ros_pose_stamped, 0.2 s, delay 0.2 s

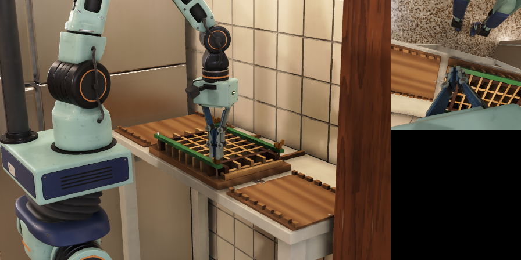R 346 -74 88, 0 0 -100, -50 87 0, 3. Base. Camera -465 -1295 590, 50 81 -29, 85 -53 -3
pose: {position: {x: 0.3459, y: -0.0737, z: 0.0879}, orientation: {x: 0.258, y: -0.966, z: 0.001, w: 0.002}}
gripper: {position: 0.0032}
base: {forward: 0.0000, left: 0.0000, turn_left: 0.000}

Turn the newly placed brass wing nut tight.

pose: {position: {x: 0.3453, y: -0.0724, z: 0.0890}, orientation: {x: -0.039, y: -0.999, z: -0.001, w: 0.002}}
gripper: {position: 0.0000}
base: {forward: 0.0000, left: 0.0001, turn_left: 0.000}
